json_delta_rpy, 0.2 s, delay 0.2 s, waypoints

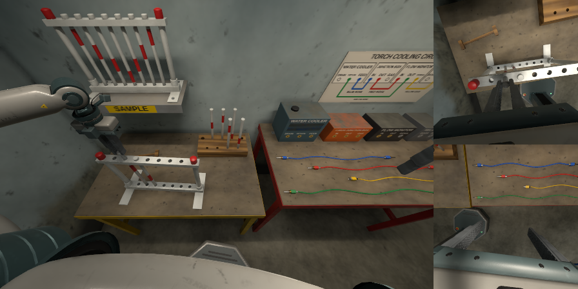R 411 -536 481, 0 0 -100, 0 -100 0, 128. L 431 466 354, 0 0 -100, 10 -99 0, 20. Base. Camera 130 12 826, 64 10 -76, 15 -99 0

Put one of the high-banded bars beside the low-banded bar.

{"right": {"position": {"x": -0.4, "y": 0.0, "z": 0.2}, "rotation": {"roll": 0.0, "pitch": -0.1, "yaw": 0.0}}, "left": {"position": {"x": 0.4, "y": -0.1, "z": -9.7}, "rotation": {"roll": 0.1, "pitch": 0.1, "yaw": 0.0}, "grip": 0.00}, "base": {"forward": -0.1, "left": 0.2, "turn_left": 0.0}}
